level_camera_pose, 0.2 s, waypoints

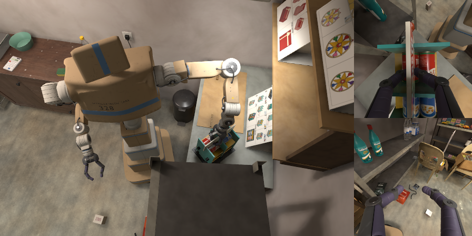R -506 1312 243, 27 52 -81, -93 -6 -35, 40, tips 0 -29 146, 0 28 147. L 208 1242 436, -21 95 -24, -60 7 80, 0, tips 0 7 145, 0 -8 146. Base. Camera 2306, -1 90 44, 100 1 0
R374828311527552419407494465040t500500500i500500500 L552811359479595476440507580000t500500500i500500500 B500500500

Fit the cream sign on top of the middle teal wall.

Rt500501500i500501499 L552811359480595476440507580000t500475485i500541469
